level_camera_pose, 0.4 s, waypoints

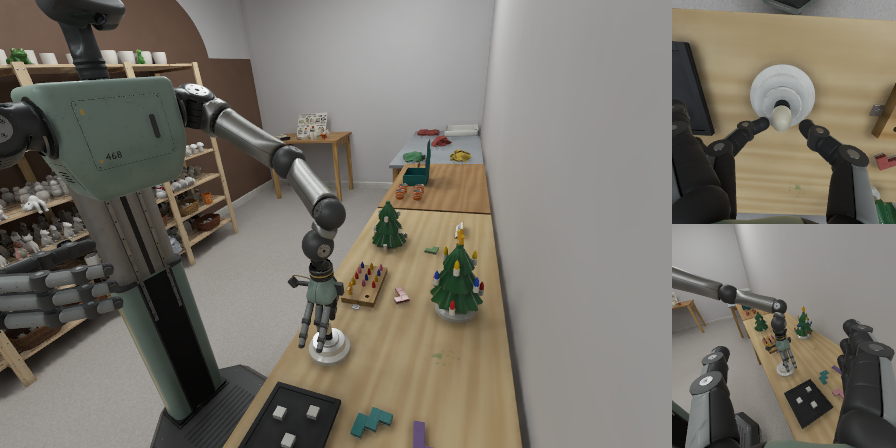R -339 195 351, 72 11 69, 69 3 -73, 126, tips 0 -75 145, 23 74 147, 0 74 147, -23 74 147. L -74 590 654, 0 100 -1, 39 1 92, 34, tips 0 27 145, 23 -102 129, 0 -25 147, -23 -100 132. Base. Camera 688, -4 42 91, 100 9 0
R415549338572511569569503427126t500500500i500500500m500500500r500500500 L481648414500600499539501592034t500500500i500500500m500500500r500500500 B500500500

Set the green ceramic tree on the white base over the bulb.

L481647414500600499453501588034i500501501r500497497
